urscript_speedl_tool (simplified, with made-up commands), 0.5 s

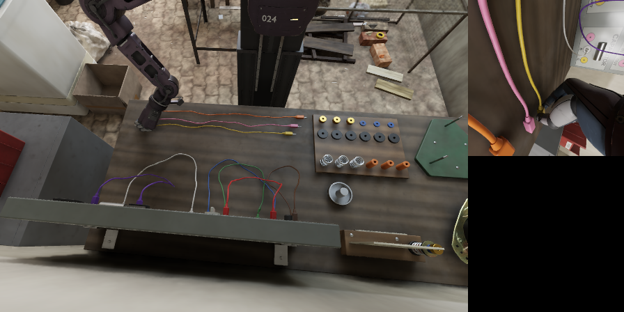R -366 727 413, -75 64 15, -10 11 -99, 2, tips 12 29 104, 13 49 106, 6 37 62, -8 34 55, -18 33 50. Base. Camera 739, -2 93 36, 100 3 0

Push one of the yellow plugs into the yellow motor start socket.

speedl(in_tool([-0.054, -0.009, -0.046, 0.00, 0.00, 0.00]), a=5)
rq_move(255)
set_thumb([0.000, -0.009, 0.004])
set_index([-0.001, 0.007, 0.005])
set_middle([0.000, 0.000, -0.006])
set_ring([0.000, 0.000, -0.002])
set_little([0.001, 0.000, -0.005])
set_base([0.000, 0.000, -0.002])
